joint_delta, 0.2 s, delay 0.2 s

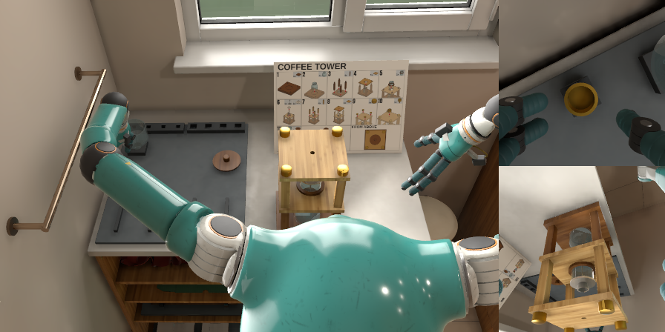R joints 61 86 -21 131 -61 76 79, 328 -171 1133, 14 53 -84, -97 24 0, 126, tips 0 -75 146, 12 74 147, -12 74 147. L joints 78 82 -90 58 -82 65 -30, 497 641 916, 11 21 -97, 91 -42 1, 56, tips 0 37 146, 12 -36 147, -12 -36 146. Torso joints 484. Base. Camera -471 96 1971, 67 10 -74, 11 -99 -4

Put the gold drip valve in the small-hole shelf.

L460468501465508462490490t500493499i500506499m500505499 B500500500
